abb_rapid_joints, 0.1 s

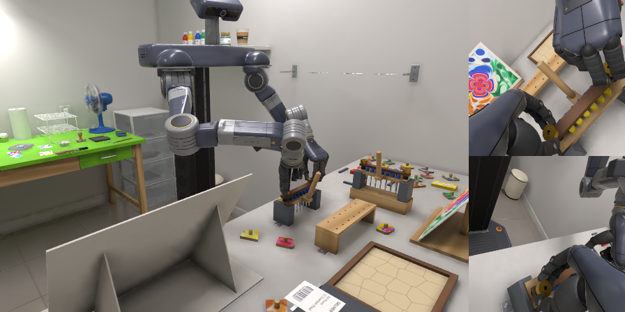R joints 28 68 -82 66 104 -88 -90, 468 -79 113, 0 -1 -100, -59 81 0, 18, tips 14 29 124, 24 61 126, 6 62 125, -10 40 60, -21 40 54. L joints 36 36 -74 108 17 -83 34, 472 68 113, -1 0 -100, -97 25 1, 18, tips 16 -29 124, 23 -61 126, 7 -62 126, -9 -40 60, -21 -40 54. Torso joints 613. Base. Camera 1007 -827 509, -69 66 -29, 70 72 -1
T_ROB_R: MoveAbsJ [27.7,68.5,-81.6,66.2,103.8,-88.4,-89.9], vmax, fine, tool0;
T_ROB_R: g_MoveTo 17.5;
T_ROB_R: Set_thumb [14.3,29.0,124.3];
T_ROB_R: Set_index [24.2,60.7,125.8];
T_ROB_R: Set_middle [6.2,62.3,125.1];
T_ROB_R: Set_ring [-9.8,40.0,59.6];
T_ROB_R: Set_little [-21.1,39.7,54.3];
T_ROB_L: MoveAbsJ [36.4,35.9,-73.8,107.6,16.7,-83.5,33.6], vmax, fine, tool0;
T_ROB_L: g_MoveTo 17.8;
T_ROB_L: Set_thumb [16.1,-28.5,124.3];
T_ROB_L: Set_index [23.5,-60.7,125.6];
T_ROB_L: Set_middle [6.7,-62.0,125.7];
T_ROB_L: Set_ring [-9.4,-40.2,60.2];
T_ROB_L: Set_little [-20.7,-39.7,54.3];
Set_torso [613.4];
Set_base [0.0,0.0,0.0];

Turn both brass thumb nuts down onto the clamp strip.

T_ROB_R: MoveAbsJ [38.8,65.0,-83.8,80.3,96.5,-72.8,-62.4], vmax, fine, tool0;
T_ROB_R: g_MoveTo 3.1;
T_ROB_R: Set_thumb [16.9,44.4,119.8];
T_ROB_R: Set_index [22.4,51.8,122.9];
T_ROB_R: Set_middle [6.0,55.1,122.2];
T_ROB_R: Set_ring [-9.8,41.0,56.6];
T_ROB_R: Set_little [-21.1,40.7,52.3];
T_ROB_L: MoveAbsJ [43.8,42.1,-75.5,103.3,42.5,-72.6,1.1], vmax, fine, tool0;
T_ROB_L: g_MoveTo 2.6;
T_ROB_L: Set_thumb [15.1,-42.5,120.3];
T_ROB_L: Set_index [22.6,-54.8,123.4];
T_ROB_L: Set_middle [5.7,-54.0,122.7];
T_ROB_L: Set_ring [-9.5,-40.2,57.8];
T_ROB_L: Set_little [-20.6,-39.7,52.7];
